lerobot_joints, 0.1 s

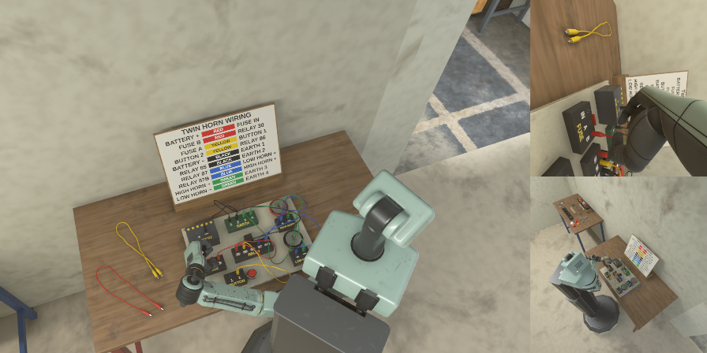R joints -117 12 99 -59 -103 15, 61 465 112, 66 -26 -70, 38 92 2, 9, tips 22 37 129, 23 76 131, 8 53 89, -14 49 79. Torso joints 690. Base. Camera -411 11 1574, 49 26 -83, 51 -86 3
{"j1.pos": -116.9, "j2.pos": 12.1, "j3.pos": 99.4, "j4.pos": -59.1, "j5.pos": -103.2, "j6.pos": 14.8, "grip.pos": 8, "thumb_x.pos": 22.0, "thumb_y.pos": 36.6, "thumb_z.pos": 128.7, "index_x.pos": 23.4, "index_y.pos": 76.3, "index_z.pos": 130.6, "middle_x.pos": 8.4, "middle_y.pos": 52.9, "middle_z.pos": 89.0, "ring_x.pos": -13.6, "ring_y.pos": 48.8, "ring_z.pos": 79.5, "t1.pos": 690.1, "forward.pos": 0.0, "left.pos": 0.0, "turn_left.pos": 0.0}

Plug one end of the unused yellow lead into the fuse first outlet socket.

{"j1.pos": -116.9, "j2.pos": 12.1, "j3.pos": 99.3, "j4.pos": -59.1, "j5.pos": -103.2, "j6.pos": 14.8, "grip.pos": 8, "thumb_x.pos": 22.3, "thumb_y.pos": 36.1, "thumb_z.pos": 128.8, "index_x.pos": 23.4, "index_y.pos": 76.2, "index_z.pos": 130.6, "middle_x.pos": 8.3, "middle_y.pos": 52.9, "middle_z.pos": 88.7, "ring_x.pos": -13.5, "ring_y.pos": 48.8, "ring_z.pos": 79.2, "t1.pos": 690.1, "forward.pos": 0.0, "left.pos": 0.0, "turn_left.pos": 0.2}
